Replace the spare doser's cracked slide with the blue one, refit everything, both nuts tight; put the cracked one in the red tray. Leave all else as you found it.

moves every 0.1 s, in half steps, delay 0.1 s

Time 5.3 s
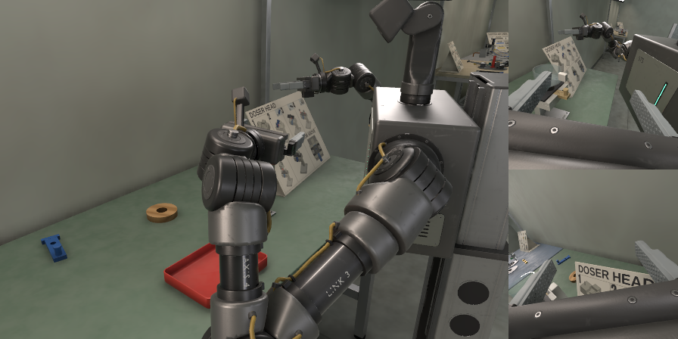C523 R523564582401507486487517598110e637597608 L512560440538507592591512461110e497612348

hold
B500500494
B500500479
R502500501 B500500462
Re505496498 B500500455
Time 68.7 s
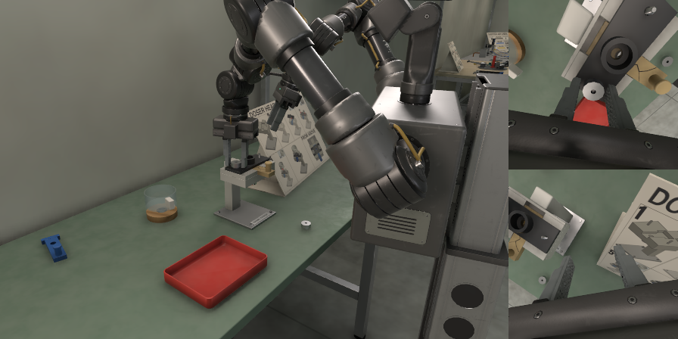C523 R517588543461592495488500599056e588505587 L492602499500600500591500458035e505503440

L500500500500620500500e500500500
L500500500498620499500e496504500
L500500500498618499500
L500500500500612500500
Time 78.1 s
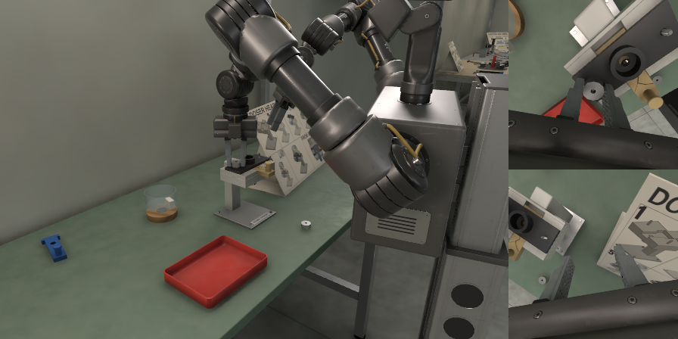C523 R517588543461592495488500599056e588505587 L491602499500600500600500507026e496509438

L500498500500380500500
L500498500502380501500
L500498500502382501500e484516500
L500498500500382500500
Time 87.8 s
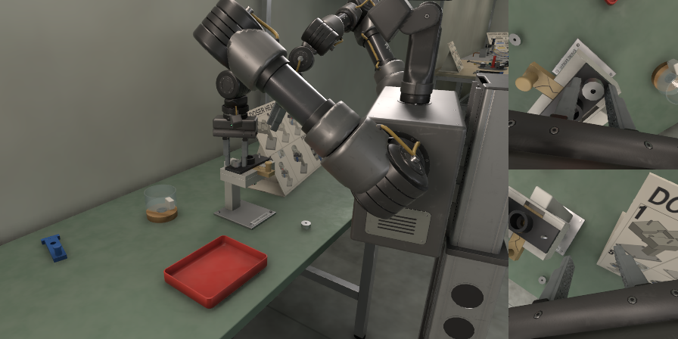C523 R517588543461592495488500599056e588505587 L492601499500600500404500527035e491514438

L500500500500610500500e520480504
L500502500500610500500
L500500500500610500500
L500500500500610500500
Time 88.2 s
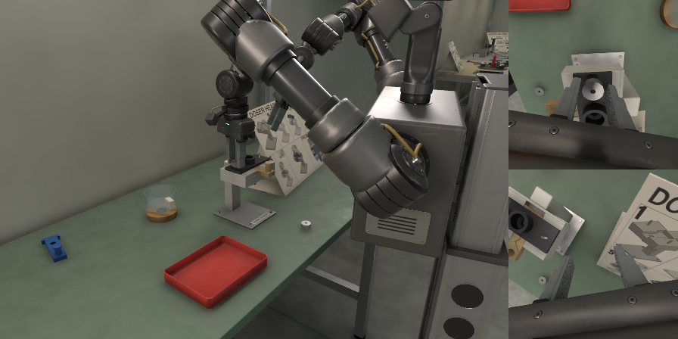C523 R517588543461592495488500599056e588505587 L492602499500600500450500587035e495510438

L500498500500610500500e523478504
L500500500500610500500
L500498500500610500500
L500500500500612500500
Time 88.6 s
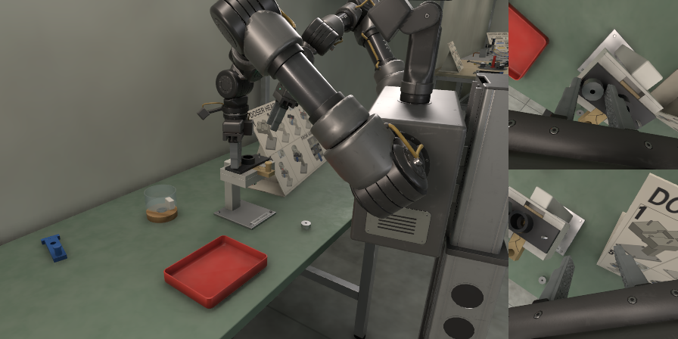C523 R517588543461592495488500599056e588505587 L492601499500600500525500597035e499506439

L498500499500610500500e525482505
L499500497500610500500
L501500498500610500500e512492500
L500500500500610500500
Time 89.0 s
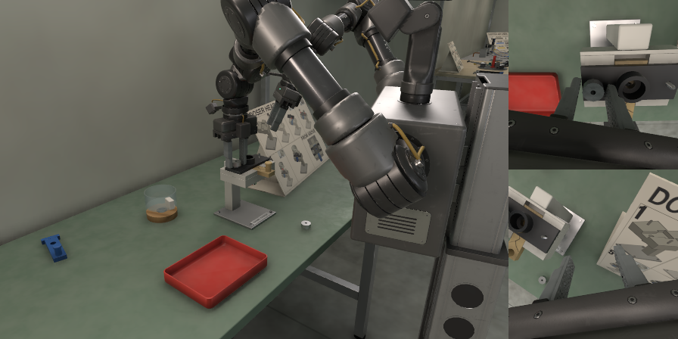C523 R517588543461592495488500599056e588505587 L491602499500600500586500552035e504503440

L499500502500610500500e498500499
L500498500500612500500
L500500500501612498500e495502497
L500500500500612500500
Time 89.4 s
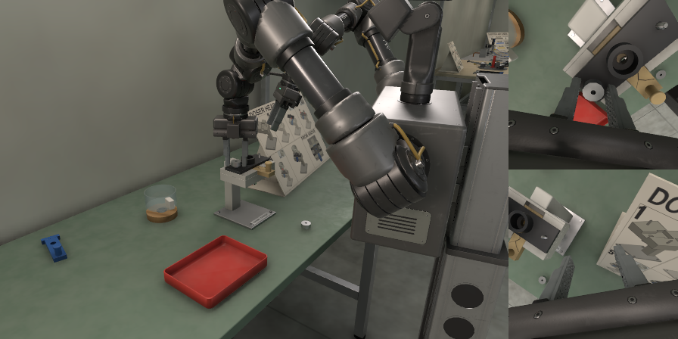C523 R517588543461592495488500599056e588505587 L491602499500600500597500477035e504503440

L500500500500610500500e495504497
L500500500500610500500
L500500500500604500500e492504498
L500500500500568500500
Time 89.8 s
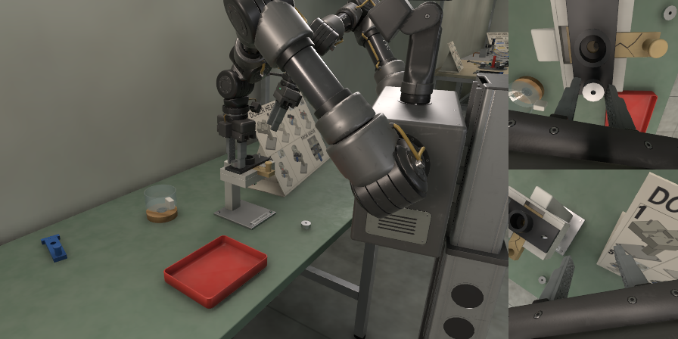C523 R517588543461592495488500599056e588505587 L492602499500600500553500415035e504503440

L501500498
hold
L500500500500500500481
hold
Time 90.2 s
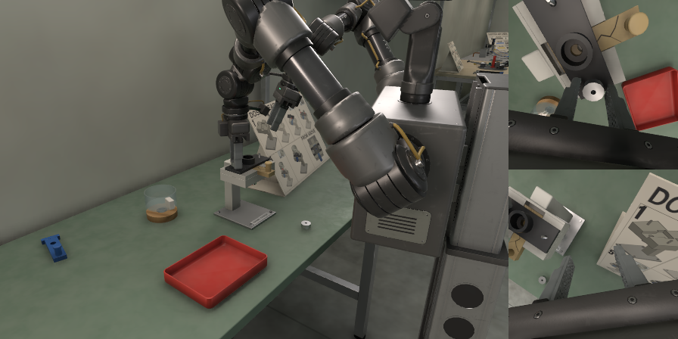C523 R517588543461592495488500599056e588505587 L492602499500600500526500403035e504503440

hold
hold
hold
hold
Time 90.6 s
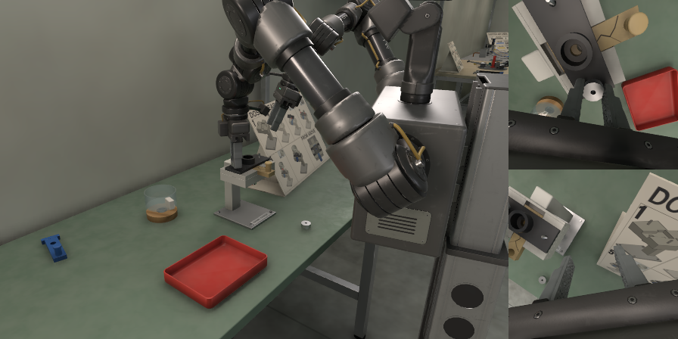C523 R517588543461592495488500599056e588505587 L492602499500600500525500403025e504503440

L500500500500458500500
L500498500500414500500
L500498500500392500500
L500498500500390500500
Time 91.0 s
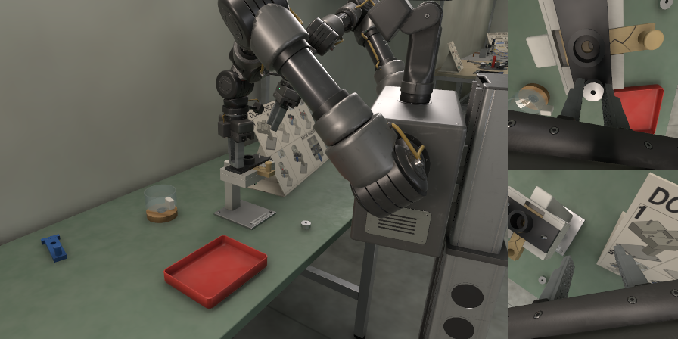C523 R517588543461592495488500599056e588505587 L492602499500600500559500419025e502504440

L500498500500390500500
L500498500500390500500
L500498500500390500500
L500498500500390500500
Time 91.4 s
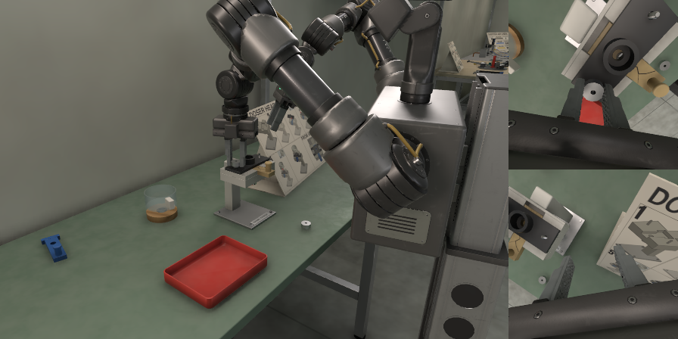C523 R517588543461592495488500599056e588505587 L492602499500600500599500483025e497508439

L500498500500390500500e485516498
L500498500500388500500
L500498500500390500500
L500498500500390500500
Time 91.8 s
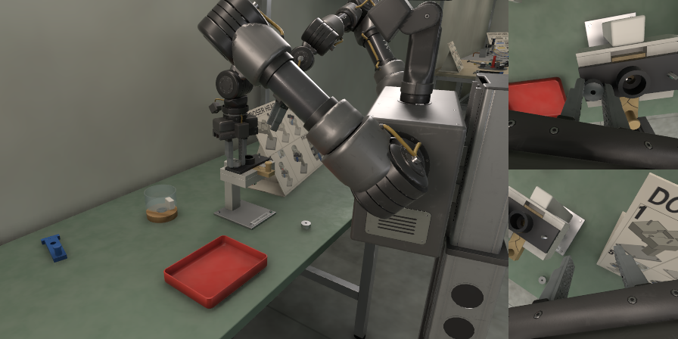C523 R517588543461592495488500599056e588505587 L491602499500600500582500557025e493512438

L500498500500390500500e487516499
L502498501499390502500
L502498501499390502500
L502498501500390500500
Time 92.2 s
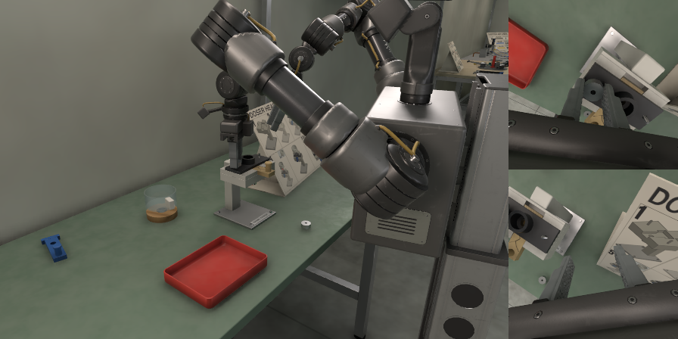C523 R517588543461592495488500599056e588505587 L491602499500600500519500598025e490516438

L502498501500390500500e498500499
L502498501500390500500
L502498501500390500500e502498501
L502498501500390500500e504496500
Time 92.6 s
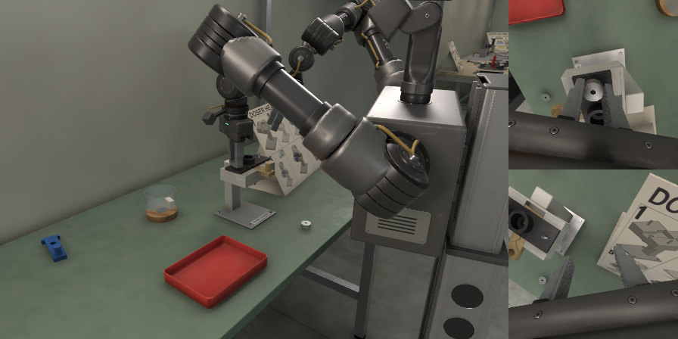C523 R517588543461592495488500599056e588505587 L491602499500600500445500583025e488518438

L502498501500390500500
L502498501500390500500e504494500
L502498501500390500500
L502498501501392503500e500500500
